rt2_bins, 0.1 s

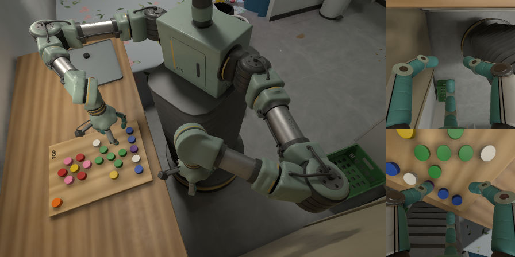R 429 -98 890, 0 0 -100, -48 -88 0, 69, tips 0 -42 146, 37 22 147, -37 21 147. L 366 259 914, 0 0 -100, 2 -100 0, 48, tips 0 32 146, 28 -16 147, -27 -16 147. Base. Camera 521 420 1574, -37 -37 -85, -66 75 -4

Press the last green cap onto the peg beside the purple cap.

0 118 112 132 128 128 128 130 128 128 128 128 128 128 128 128 128 128 128 128 128 128 128 169 128 128 128 128 128 128 128 128 128 128 128 128
